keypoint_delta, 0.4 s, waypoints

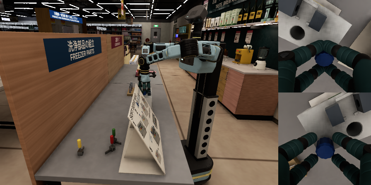R 50 390 1248, 0 100 0, -46 0 -89, 20, tips 18 -18 131, 19 18 131, -19 18 131, -19 -18 131. L 41 380 1051, 0 100 0, 44 0 -90, 0, tips 19 3 129, 19 -6 130, -19 -5 129, -19 5 130. Base. Camera 1375, 1 34 94, 100 -2 0

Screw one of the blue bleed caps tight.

R501500499491501495505500504t500503500i500497500m500497500r500503500 L500506501500501501497501499t499474482i500538468m500537469r500463468 B500500500
